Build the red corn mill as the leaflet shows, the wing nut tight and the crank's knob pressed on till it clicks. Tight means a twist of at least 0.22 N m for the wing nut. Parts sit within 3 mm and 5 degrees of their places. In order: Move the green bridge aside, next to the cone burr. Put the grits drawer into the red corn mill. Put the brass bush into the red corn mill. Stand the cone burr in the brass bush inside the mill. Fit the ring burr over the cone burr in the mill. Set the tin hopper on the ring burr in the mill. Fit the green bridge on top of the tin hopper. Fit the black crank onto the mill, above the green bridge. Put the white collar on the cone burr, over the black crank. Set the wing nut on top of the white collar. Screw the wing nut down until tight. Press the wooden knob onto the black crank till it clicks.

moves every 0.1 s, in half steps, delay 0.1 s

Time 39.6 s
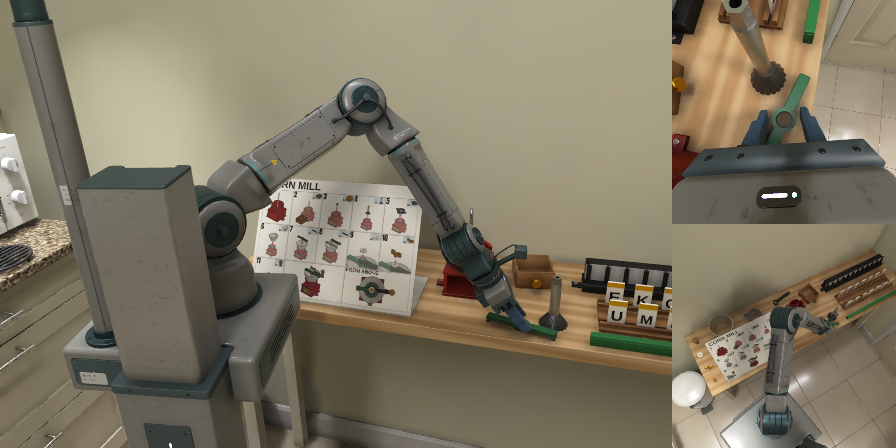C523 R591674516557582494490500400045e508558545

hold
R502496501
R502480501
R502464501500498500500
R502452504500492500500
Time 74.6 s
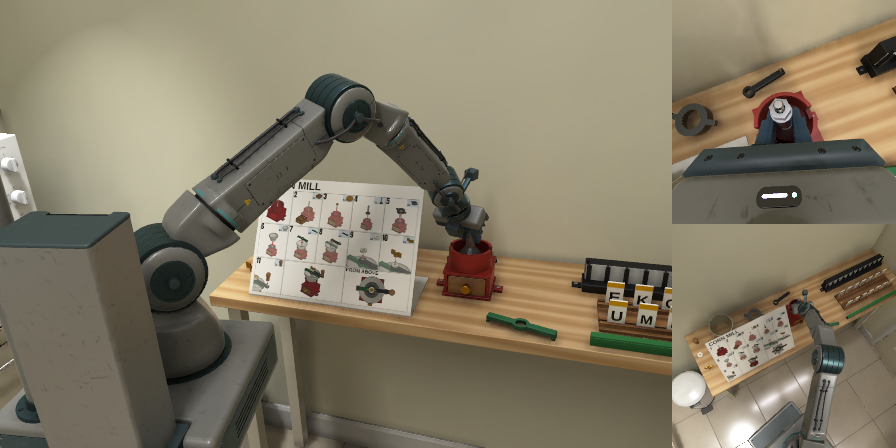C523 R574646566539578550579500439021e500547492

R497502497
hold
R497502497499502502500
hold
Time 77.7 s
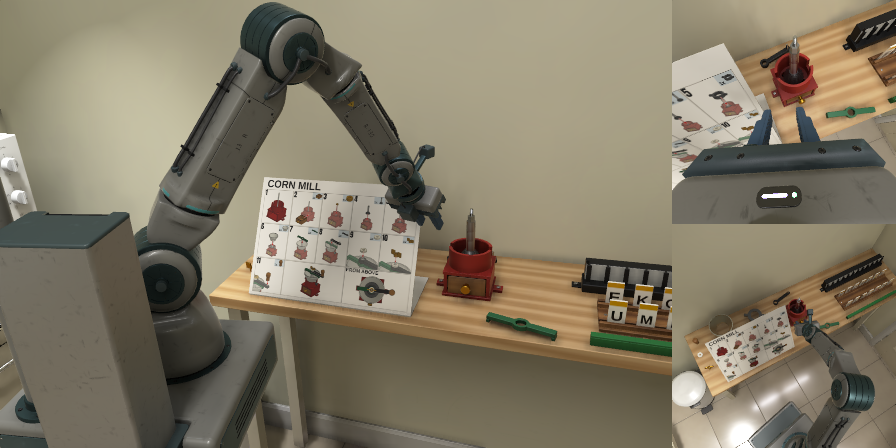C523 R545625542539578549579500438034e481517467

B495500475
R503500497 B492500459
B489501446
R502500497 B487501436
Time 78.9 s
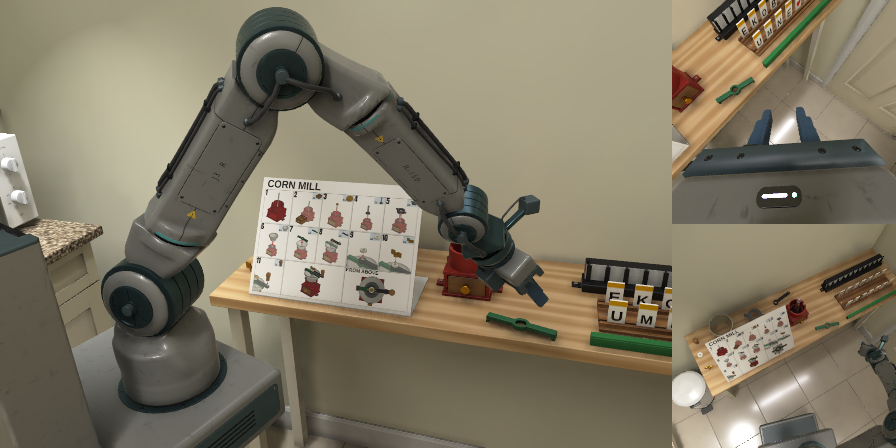C523 R576625456557578524539500408034e483517425

B489501446
R500500504 B491501458
B494501471
R500500502 B497500485
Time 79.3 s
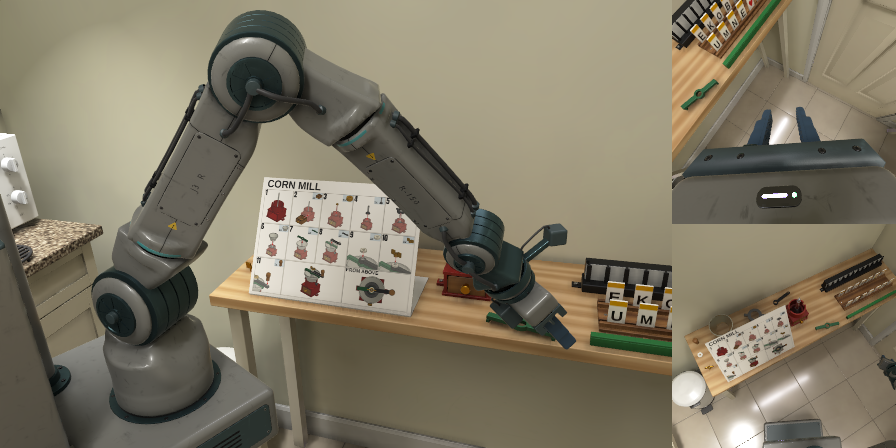C523 R576625430560578516526500403034e480517411

R502502504 B503500498
B512501508
R500500502 B525501517
B538501523
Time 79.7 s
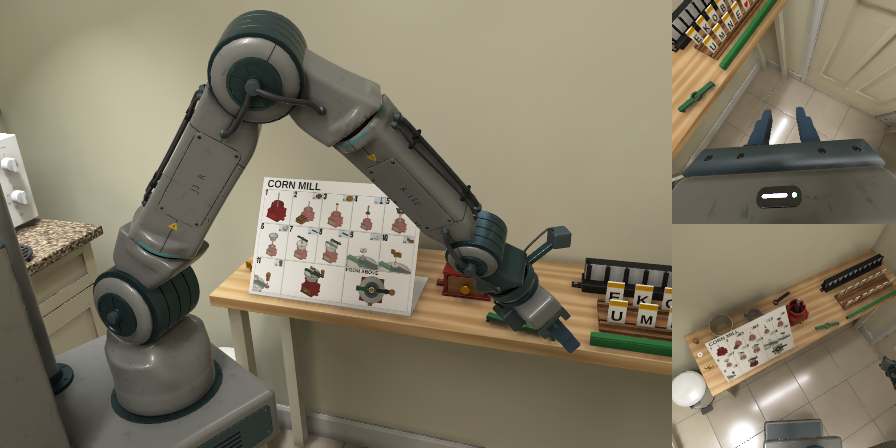C523 R577624432561578516525500403034e480517411

R502500504 B549501527
B558502533
B564503539
B568503542
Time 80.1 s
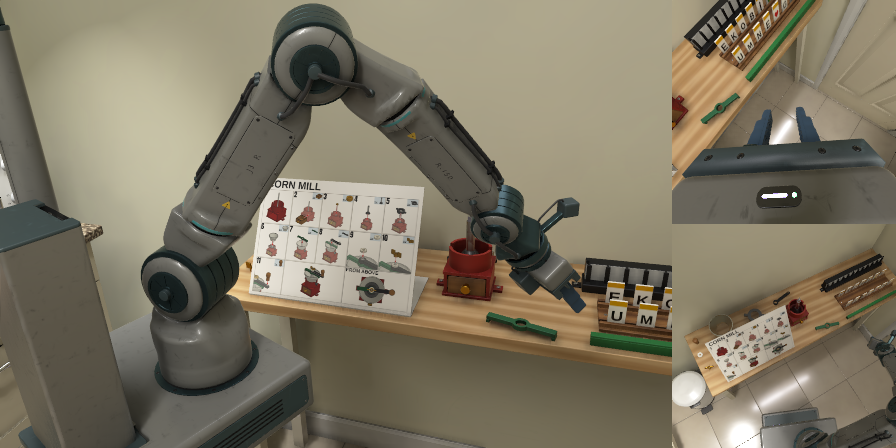C523 R588624455559578520532500405034e494517429

B569503540
R500500500 B568503539
R500500502 B564502538
B558502534
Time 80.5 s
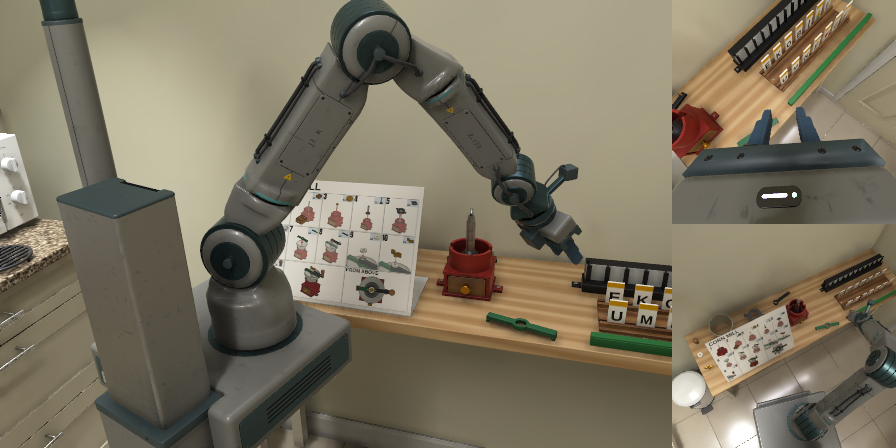C523 R603625495556578527543500410034e511517458

B549502529
R499498498 B539501524
B526501515
R499498496 B513500506
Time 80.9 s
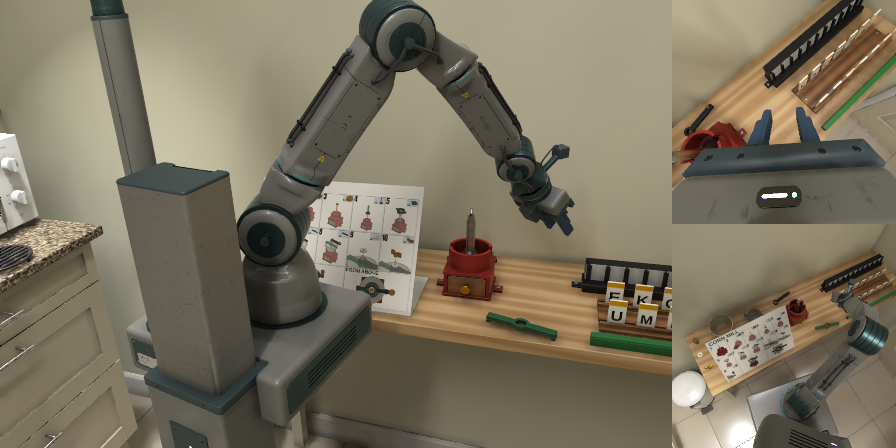C523 R610625529554578532551500414034e522517481

hold
hold
hold
hold
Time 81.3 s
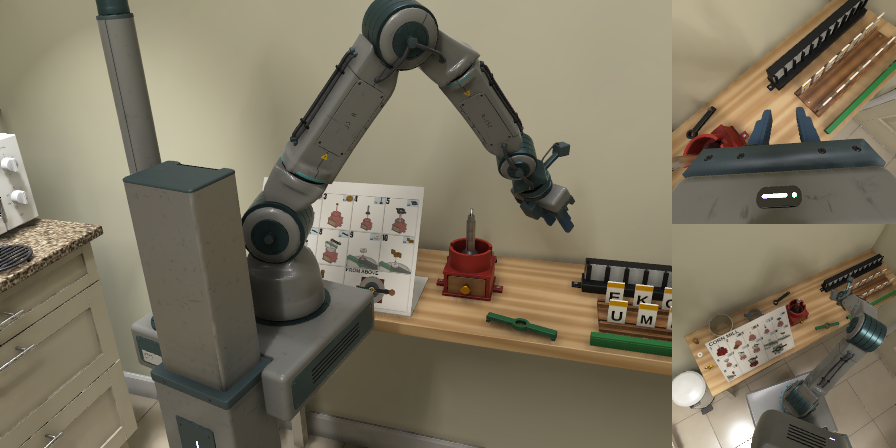C523 R611624530554578532552500414034e524517484

hold
hold
hold
hold
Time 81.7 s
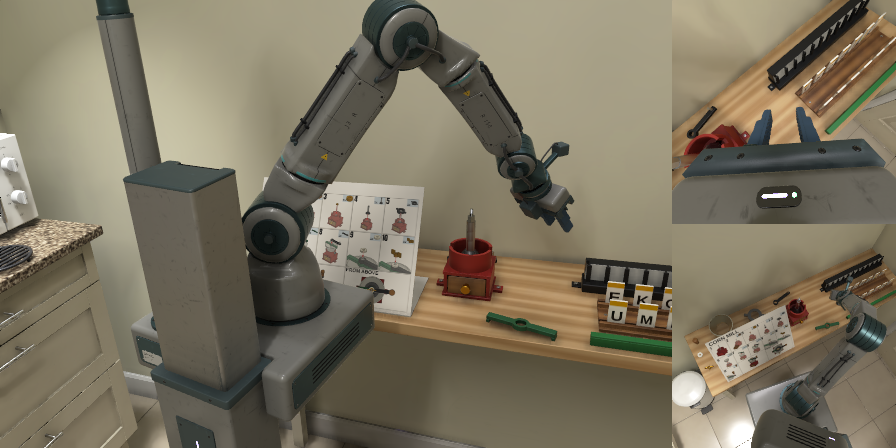C523 R611625531553578532552500415034e524517484

hold
hold
R491496514499494502500
R483494530497488503500
R469490553496478507500
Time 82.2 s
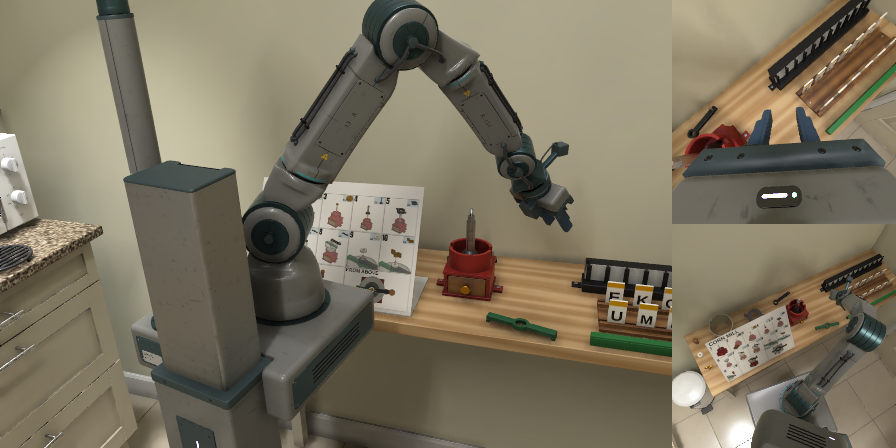C523 R610624531553578533553500415034e524517484

R459488569493470508500
R452488577492466510500
R447490579490464509500
R445492580490464509500
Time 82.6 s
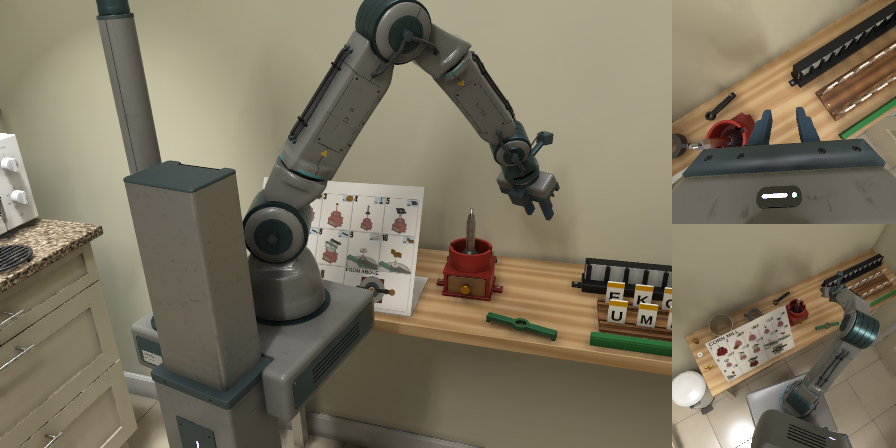C523 R603622544542582538568500426034e522515490

R444496578489462509540
R442502577489464509540e501504534
R440508575487464508540
R439512572487464506530
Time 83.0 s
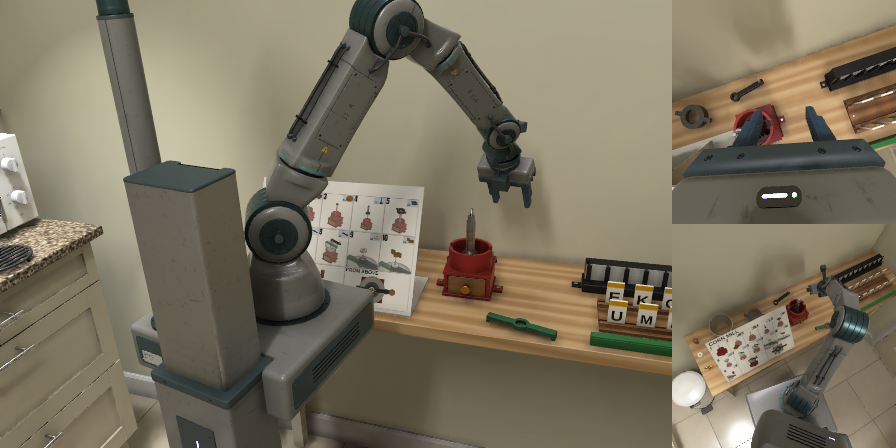C523 R594621558528587540583499444061e520515498

R437516572487462506500
R437524567487462506500
R434530564488464504500
R433538559486464504500
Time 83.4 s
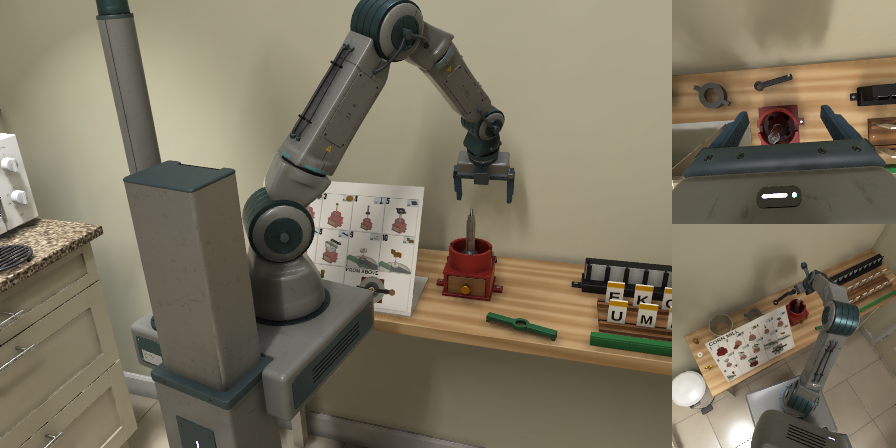C523 R582624572514592537594499466104e521517506

R432542555487464502500e510522544
R434548551487464502500e512526544
R435550547487464502500e509526548
R434552545485464499500e505528554
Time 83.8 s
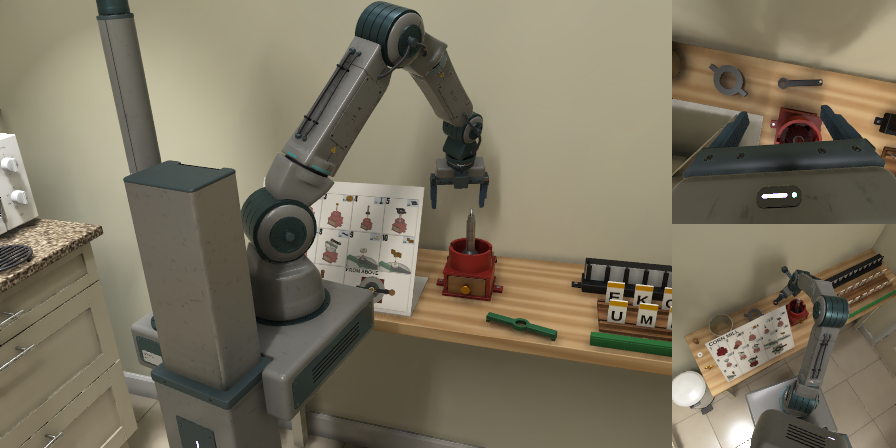C523 R567633585502596529600500494104e523522516

R435556541486464497500
R436558539486464497500
R436558537486464497500
R436560537486462497500
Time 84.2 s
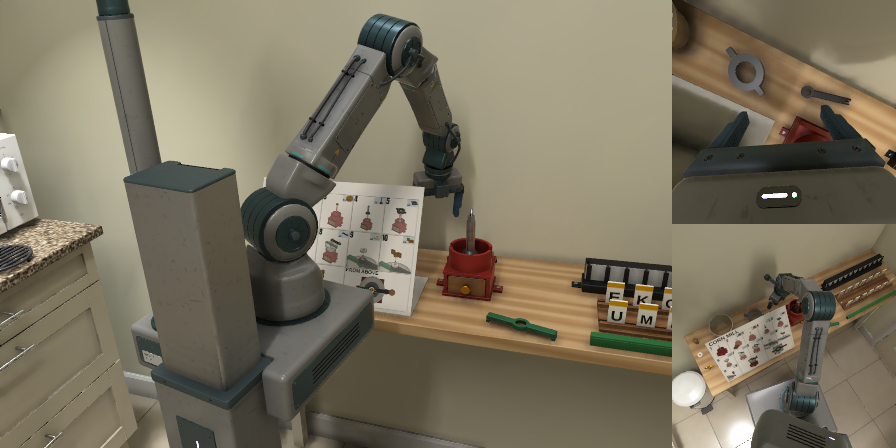C523 R554644594497598519598500520104e523528527

R438562534487464495500
R438562532487464494500
R438562534489464494500
R441562530490464492500
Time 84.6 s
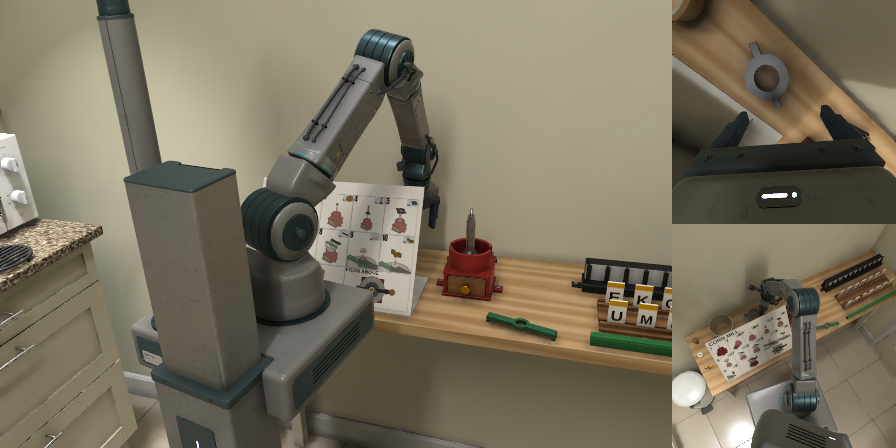C523 R543655600495599510591500541104e521535540

R449558527490468492500e479540556
R459544522492476493500
R472532514495484496500
R487516506499492497500
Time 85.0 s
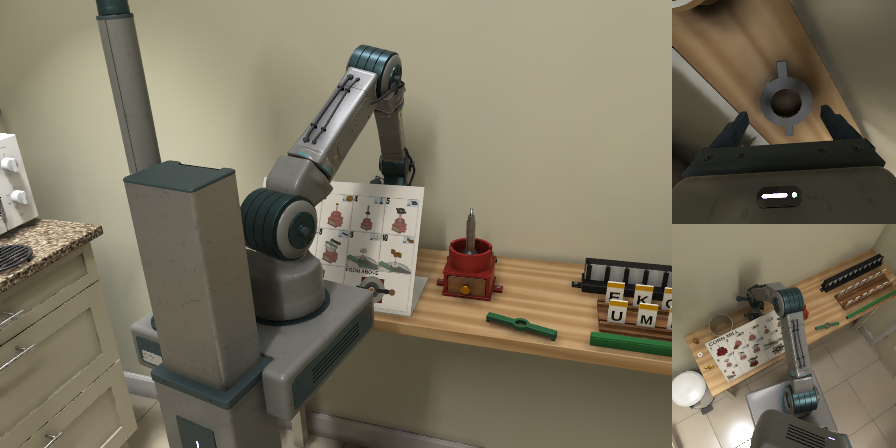C523 R531668607499600501578500563104e516543552

hold
R500498500
hold
hold
R508512501499502502500
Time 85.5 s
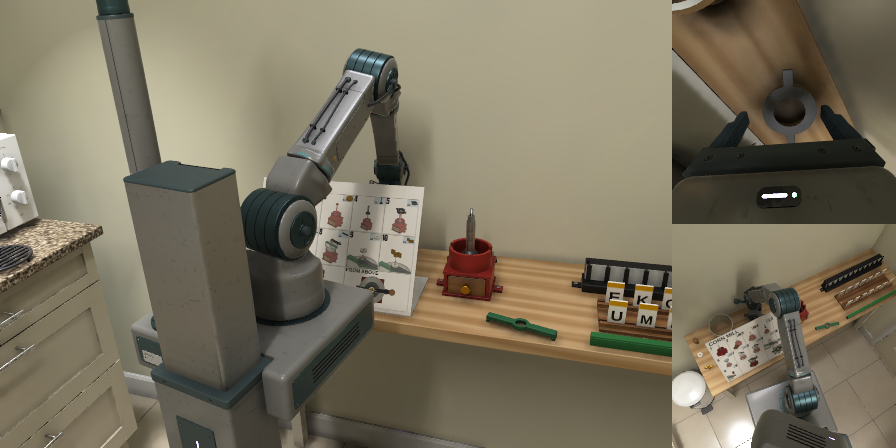C523 R530670608500600500575500566104e515544554

R516524503499506502500
R516536503
R508534503
R501524498
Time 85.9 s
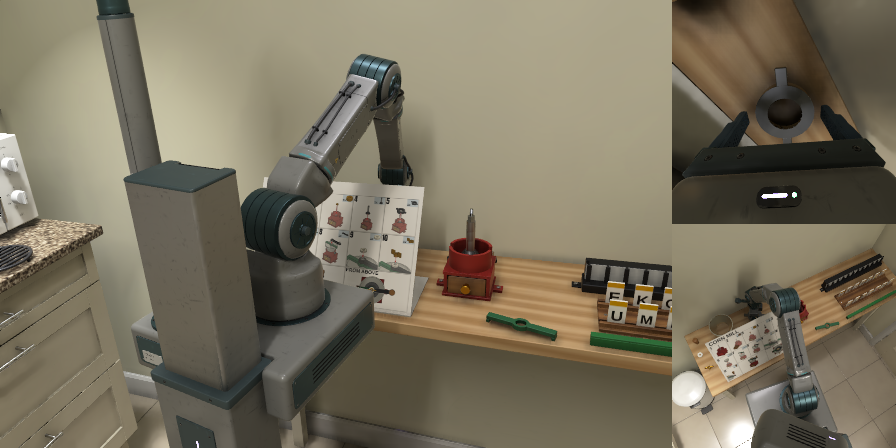C523 R532673608499600500577501564104e517548555

hold
hold
hold
R500500500500500500460
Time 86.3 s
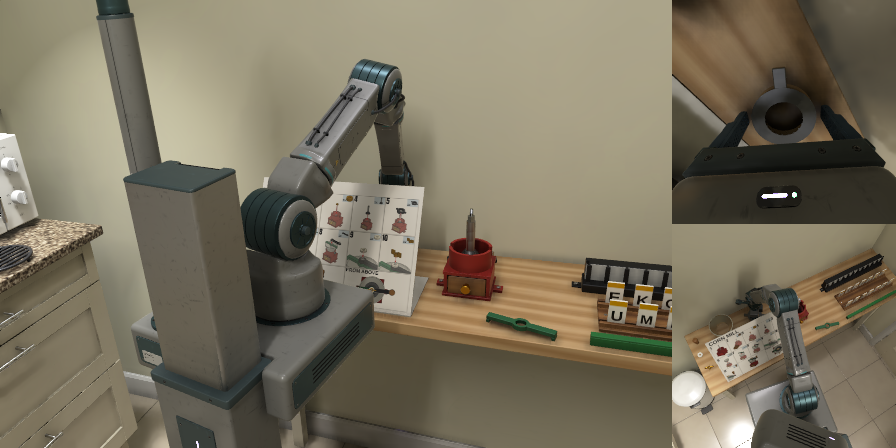C523 R532677608499600500577501564104e517550556

R500500500500500500460
R500500500500500500460
R500500500500500500490
R500500500500500500490
R500500500500500500490
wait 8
R504482495
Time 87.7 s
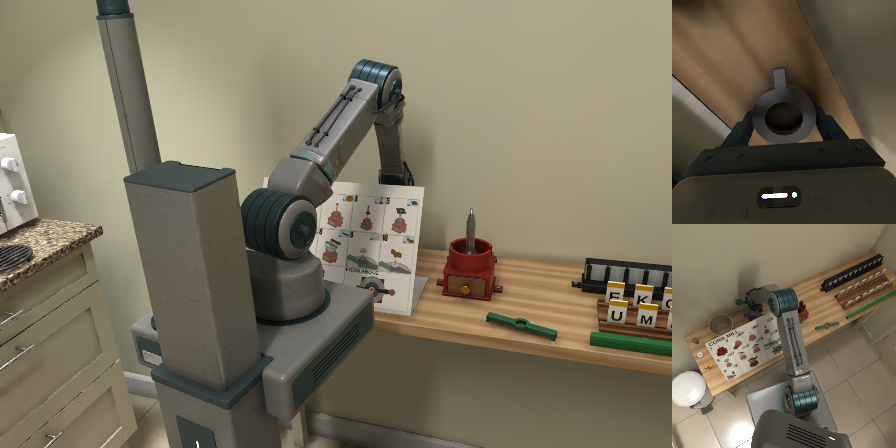C523 R532677608499600500577501564082e517550556

R511464491
R532440479
R552426467e520454448
R567418458e526450437
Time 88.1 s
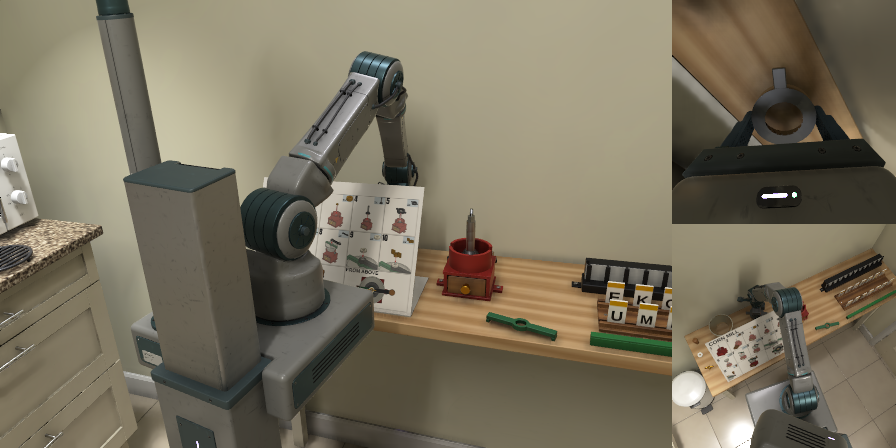C523 R535671607499600500577501564082e518546553

R573414455e523452434
R573414455e518454434
R573412455501500498500e513458437
R573412455
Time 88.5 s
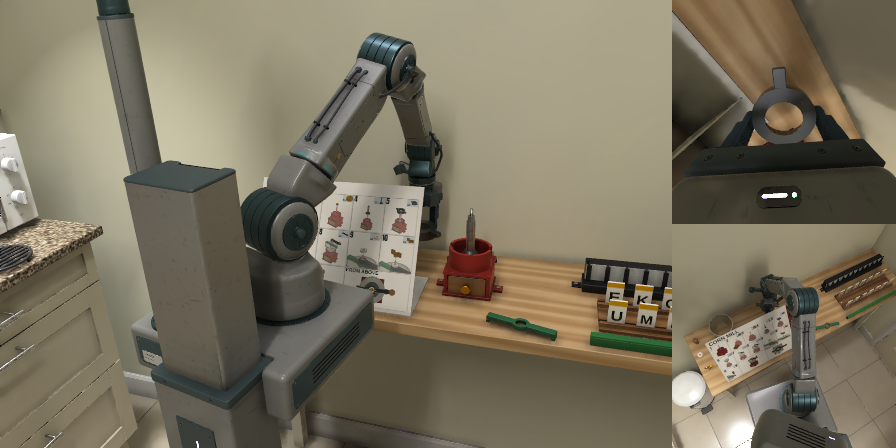C523 R548655598499600500577501564082e523536540

R571412454
R568410456
R567410458
R567408458
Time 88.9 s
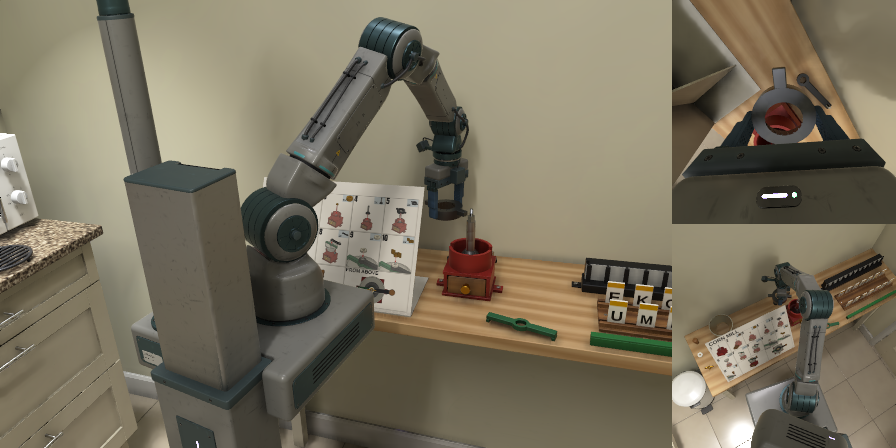C523 R564635587500600500577500564082e524528528

R569412458
R573428455e514492460
R576454452
R581496448
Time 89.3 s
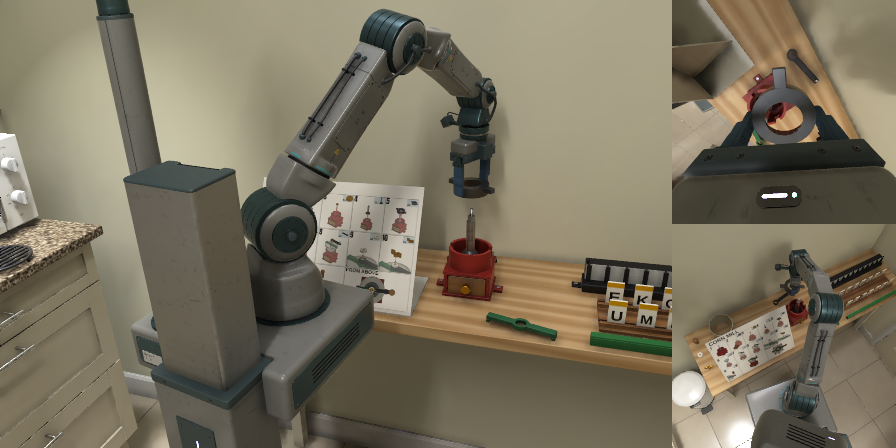C523 R576620579500600500577500564082e525525520

R581532448
R576564452
R568582456
R560594461
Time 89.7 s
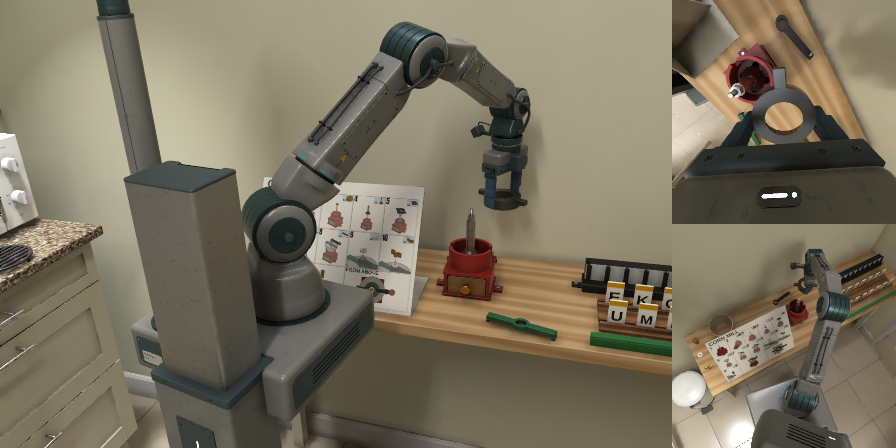C523 R594627568499600500577501563082e533530516

R555598464e553560493
R549602468
R546602471
R543604473501500498500
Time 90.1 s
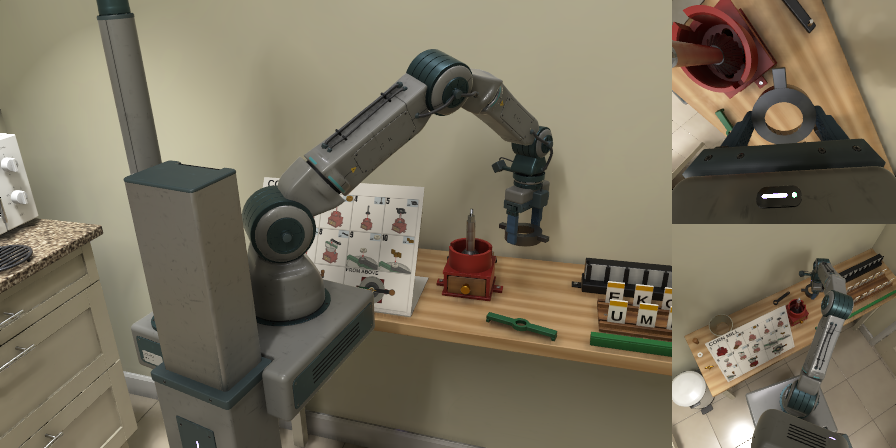C523 R605648561499600500577501563082e544543515

R541604474
R536600474
R528588480
R517566489e522552499
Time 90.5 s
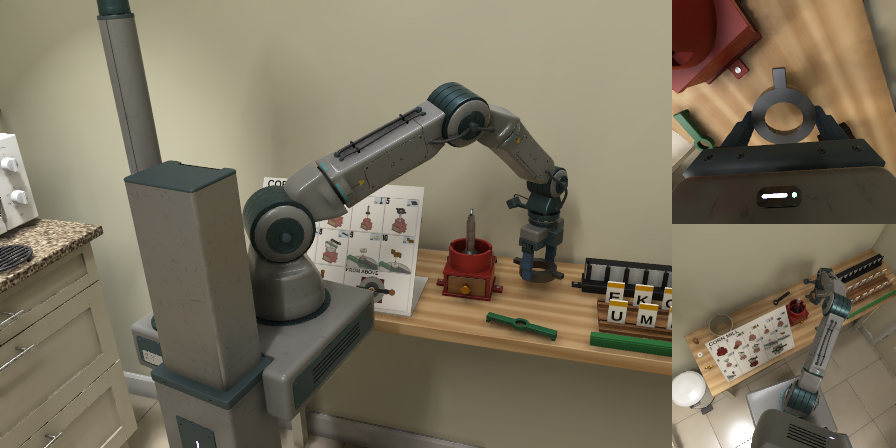C523 R612669555499600500577501564082e552558516

R508544494e514536496
R503520499
hold
hold
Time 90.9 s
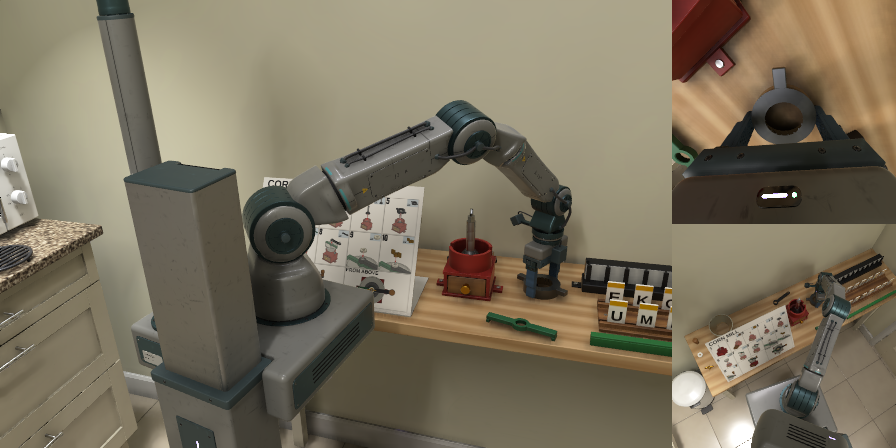C523 R614677554499600500577501564082e555567516

R497502501500500500517
hold
hold
hold
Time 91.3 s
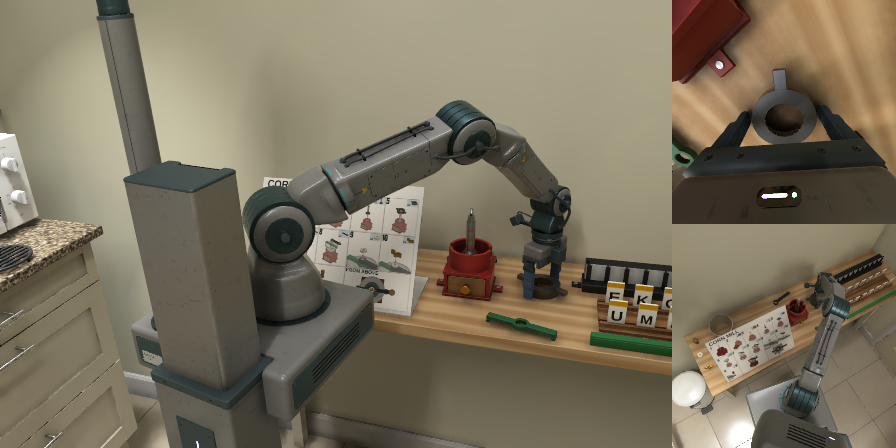C523 R614677554499600500577501564099e555567516

R501490498
R500472500
R500462500502504501500
R500464500505508504500
R498476499508516507500
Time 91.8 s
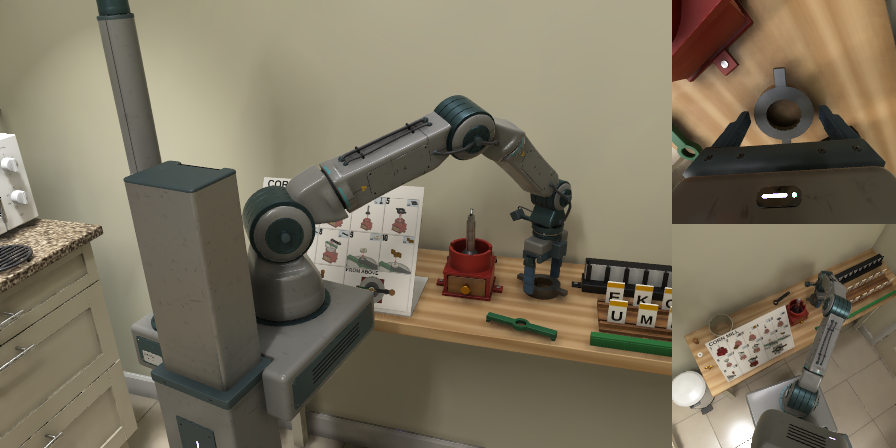C523 R614673555499600500578500563099e554563516

R497484501512524508500
R496492501516530510500
R496494499520534511500
R498494499520534511500
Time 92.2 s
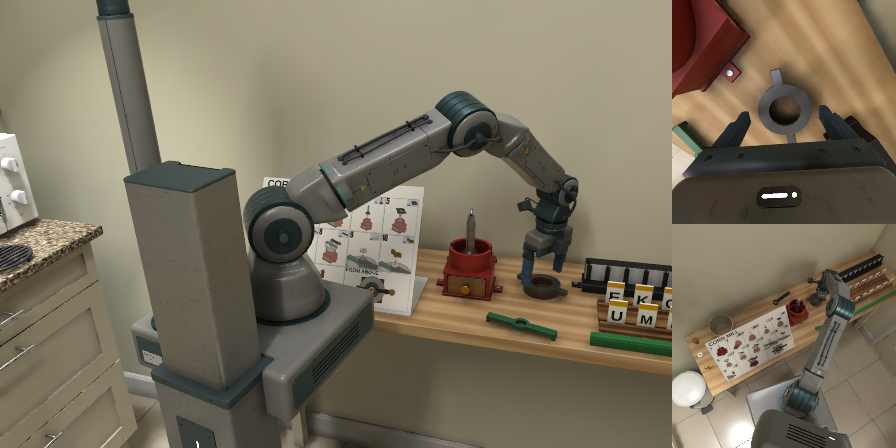C523 R613669555495600508586500551099e555562511

R500492500520534509500
R500494500521534507460
R500492500521536505460
R500492500521536505460
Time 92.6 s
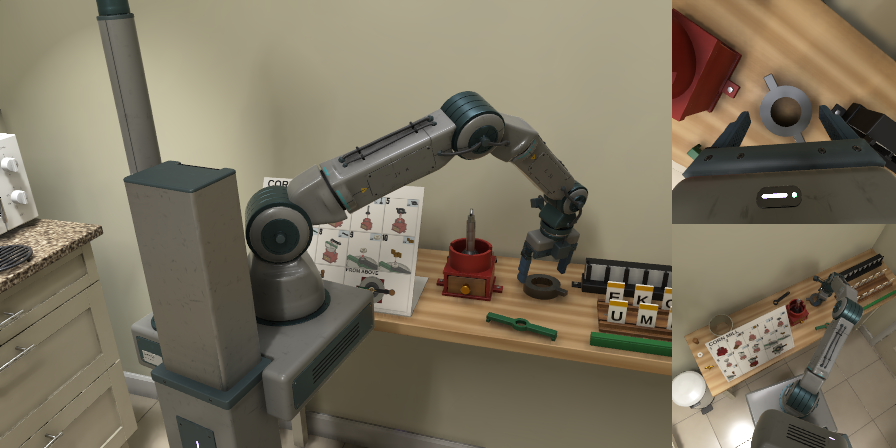C523 R613668555493597522595500531099e556560504

R500492500522534503460
R501492498523534501460e504492446
R503492497523534501474
R503492497522534499500
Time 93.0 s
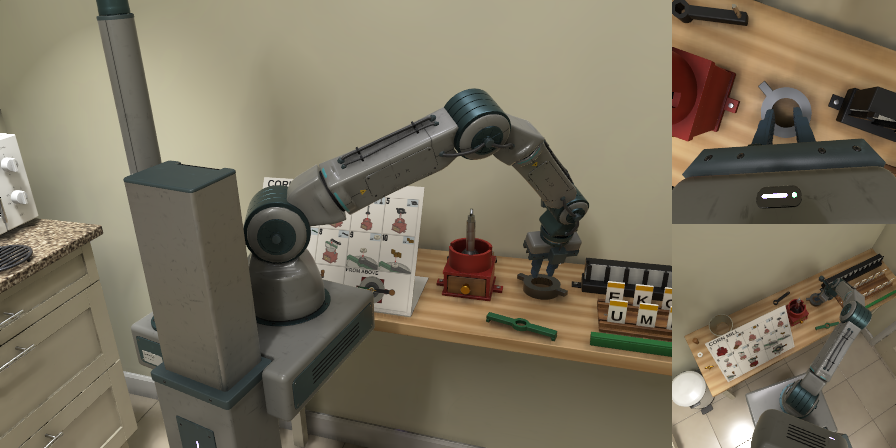C523 R613667555499592540600500504019e556558495

R503494497522534499500
R503494497522534497500
R504494495520532496500
R503496497516528495500
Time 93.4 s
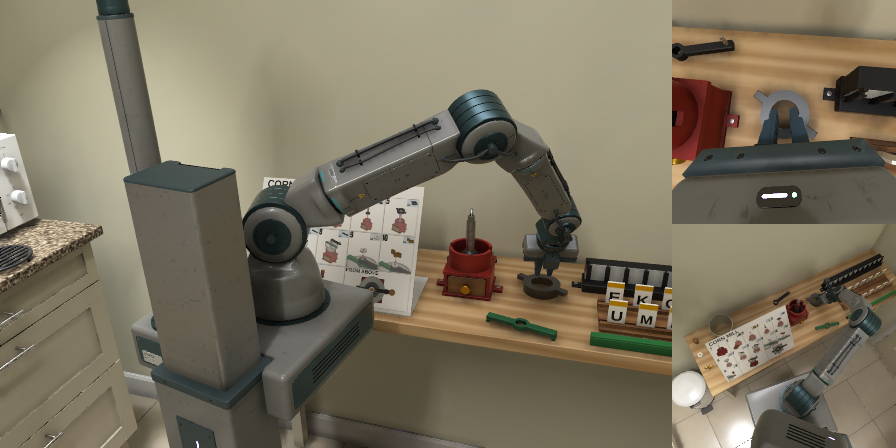C523 R613665554511585552598500480016e556557484

R501496498512520496500
R501498498507512498500
R501498498504506499500
hold
